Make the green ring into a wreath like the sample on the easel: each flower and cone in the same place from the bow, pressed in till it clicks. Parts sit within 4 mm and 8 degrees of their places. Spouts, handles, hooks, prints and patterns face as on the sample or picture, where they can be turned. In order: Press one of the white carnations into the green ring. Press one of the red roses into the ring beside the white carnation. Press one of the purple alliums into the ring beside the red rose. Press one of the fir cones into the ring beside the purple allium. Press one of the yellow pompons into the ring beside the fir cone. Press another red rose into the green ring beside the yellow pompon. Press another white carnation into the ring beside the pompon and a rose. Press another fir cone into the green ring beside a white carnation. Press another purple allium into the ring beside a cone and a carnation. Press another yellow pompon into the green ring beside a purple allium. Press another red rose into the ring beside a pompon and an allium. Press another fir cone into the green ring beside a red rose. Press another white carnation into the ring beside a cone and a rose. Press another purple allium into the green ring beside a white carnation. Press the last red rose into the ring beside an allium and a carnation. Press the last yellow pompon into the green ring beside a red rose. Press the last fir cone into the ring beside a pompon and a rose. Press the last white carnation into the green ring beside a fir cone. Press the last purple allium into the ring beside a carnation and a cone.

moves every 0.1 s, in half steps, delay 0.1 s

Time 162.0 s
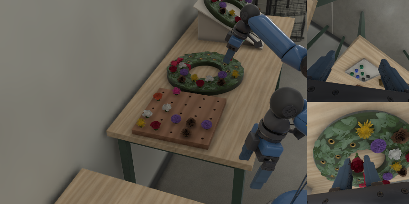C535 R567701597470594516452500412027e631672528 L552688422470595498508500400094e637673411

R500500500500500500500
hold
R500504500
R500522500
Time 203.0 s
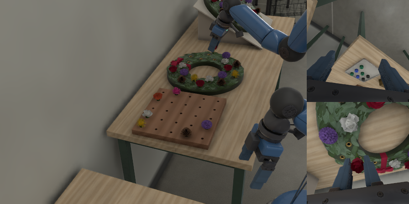C535 R555699623471594518446500416027e616665549 L552688422470595498508500400094e637673411

hold
R500498500
hold
R500504500
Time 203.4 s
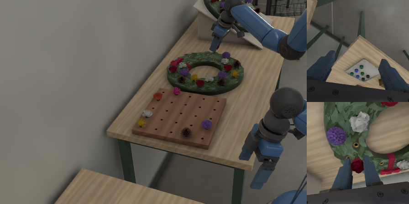C535 R557701626471594518445500416027e617664550 L552688422470595498508500400094e637673411

R500524500
R500544500500500500490
R500544500502500499490
R500536500502500499490
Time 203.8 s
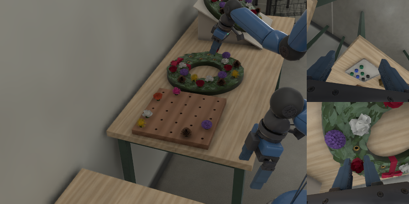C535 R557706626471594518445500416027e617664550 L552688422470595498508500400094e637673411

R500524500
R502514499
R502508499498500501490
R500506500
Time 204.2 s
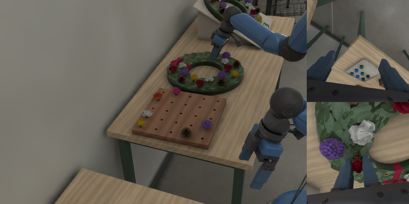C535 R557712626472594519445501416022e618665549 L552688422470595498508500400094e637673411

R500506500
R500508500
R500514500500500500490
R500520500
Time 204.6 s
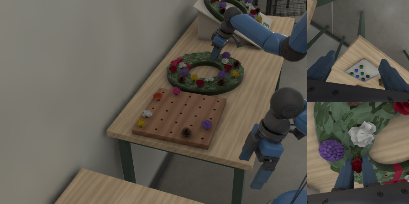C535 R557713626471594519445500416021e618665549 L552688422470595498508500400094e637673411

R500526500
R500530500
R500532500
R500530500
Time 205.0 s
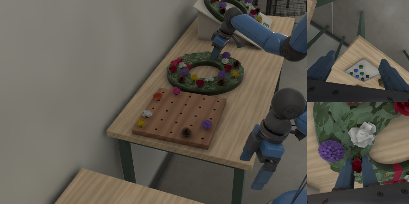C535 R557713626470593520445500416020e618665549 L552688421470595498508501400094e637673411

R500514500
R500500500
R500496500
hold
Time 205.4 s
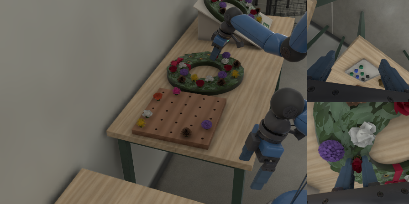C535 R557713626471594519445500416020e618665549 L552688422470595498508500400094e637673411

R500496500
hold
hold
R500502500
R500506500500500500513
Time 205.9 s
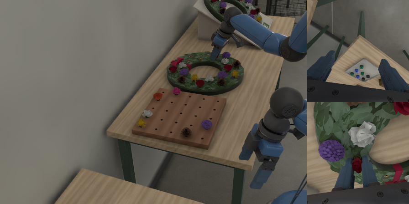C535 R557713626471594518445500416020e618665549 L552688422470595498508500400094e637673411

hold
hold
R500508500
hold
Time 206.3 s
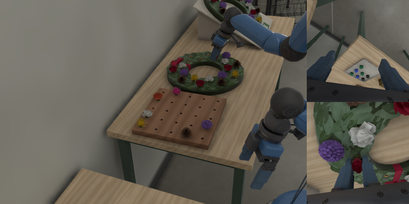C535 R557713626471594519445500416028e618665549 L552688422470595498508500400094e637673411

hold
R502496499500500500513
R499474498
R494450494
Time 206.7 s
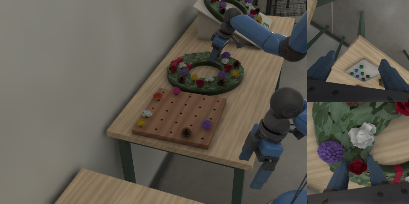C535 R557714626471594518445500416046e618665549 L552688422470595498508500400094e637673411

R478442469500498500500
R459448441499496498500
R445468423499496498500
R439486418499494498500
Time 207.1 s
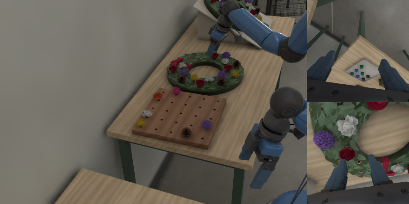C535 R552703620471594518447500415046e616665547 L552688422470595498508500400094e637673411

R438498416498494497500
R438500416499494498500
R441500417499494498500
R440500415497494499500
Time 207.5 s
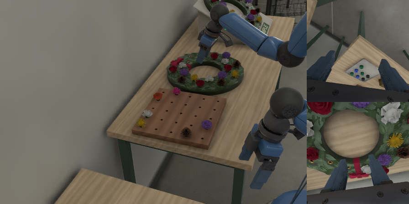C535 R539701601472595517450501413046e613666540 L552688422470595498508500400094e637673411

R438500416497494499500
R438500416499494498500
R438500416499494498500
R441500417499494498500
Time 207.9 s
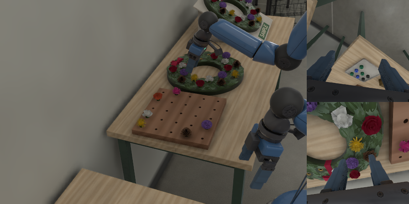C535 R525701582473595514454500411046e608666535 L552688422470595498508500400094e637673411

R440500415499494498500
R438498416499494498500
R438498416497494499500
R440500415497494499500
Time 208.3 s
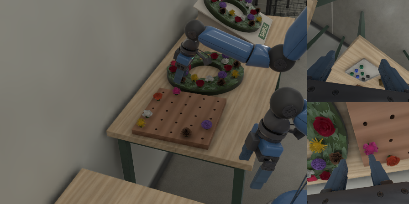C535 R512701564474596513458501409046e600664531 L552688422470595498508500400094e637673411

R441500417499494498500
R441498417499494498500
R440498415499494498500
R438498416499494498500
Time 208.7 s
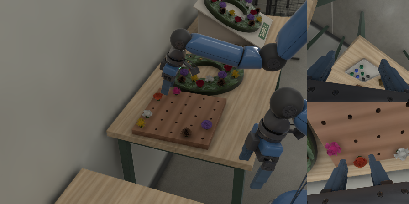C535 R498701545475596511462501408046e591659525 L552688422470595498508500400094e637673411

R439498418497494499500
R441500417497494499500
R441500417499494498500
R441502419499494498500
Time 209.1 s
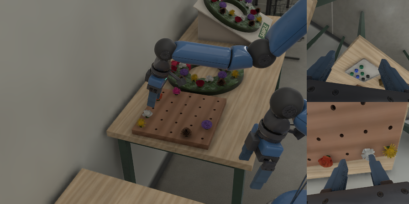C535 R485701527476597509466500406046e579651519 L552688422470595498508500400094e637673411

R452508433
R468514454500498500500
R485510477500498500500
hold
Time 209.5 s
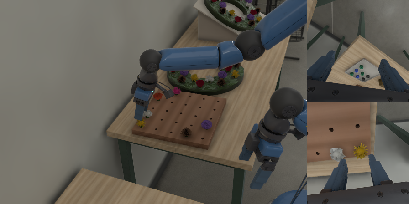C535 R474703512477597508469501405046e567639512 L552688422470595498508500400094e637673411

hold
hold
R500500500
hold
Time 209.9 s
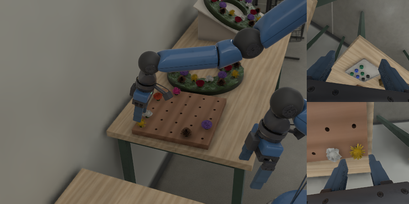C535 R474704512477597508469500405046e567638512 L552688422470595498508500400094e637673411

R500514500
R502540499
R502550499
R500540500
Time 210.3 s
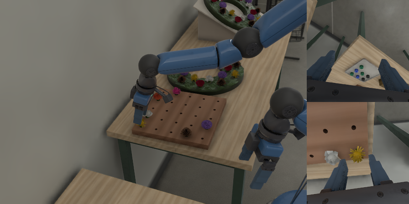C535 R474708511477597508469500405046e566637512 L552688422470595498508500400094e637673411

R500522500
R500508500
R500500500
hold
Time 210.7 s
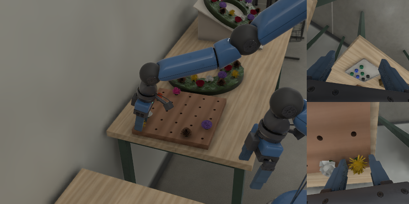C535 R474714511477597508469500405046e564634512 L552688422470595498508500400094e637673411

R500500500500500500480
R500500500
hold
hold
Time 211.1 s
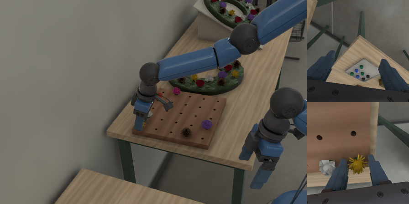C535 R474714511477597508469500405038e564634512 L552688422470595498508500400094e637673411

hold
hold
R500484500
R501458502
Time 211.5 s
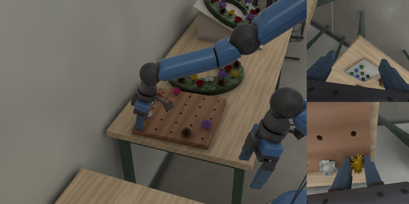C535 R474714511477597508469500405028e565635512 L552688422470595498508500400094e637673411

R511438517
R529432545500502500500
R546446570500506500500
R555472588500506500500
